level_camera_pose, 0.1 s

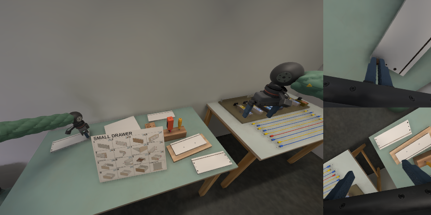R 471 378 416, 0 100 0, -100 0 0, 110. L -612 766 585, 0 100 1, -71 0 70, 6. Base. Camera 800, 0 62 78, 100 0 0
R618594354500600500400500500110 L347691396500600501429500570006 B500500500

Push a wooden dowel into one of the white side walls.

L347692396500600500429500570017
